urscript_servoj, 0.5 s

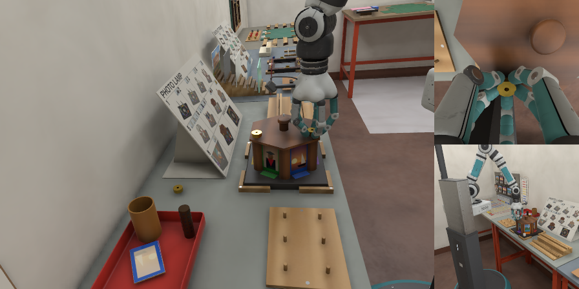R joints 47 19 135 0 26 118, 308 -264 137, 0 0 -100, -96 -26 0, 21, tips 0 -18 146, 17 -6 146, 10 14 146, -11 15 146, -17 -5 146. Torso joints 749. Base. Camera 608 387 502, -8 -87 -48, -98 15 -12
servoj([0.8161, 0.3334, 2.3596, -0.0008, 0.4519, 2.0608])
rq_move(222)
set_thumb([0.000, -0.018, 0.146])
set_index([0.017, -0.006, 0.146])
set_middle([0.010, 0.014, 0.146])
set_ring([-0.011, 0.015, 0.146])
set_little([-0.017, -0.005, 0.146])
set_torso([0.749])
set_base([0.000, 0.000, 0.0000])

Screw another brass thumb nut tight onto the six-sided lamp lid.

servoj([0.8160, 0.3362, 2.3575, 0.0016, 0.4515, 2.6884])
rq_move(214)
set_thumb([0.000, -0.020, 0.146])
set_index([0.019, -0.007, 0.147])
set_middle([0.012, 0.017, 0.147])
set_ring([-0.012, 0.016, 0.146])
set_little([-0.019, -0.007, 0.146])
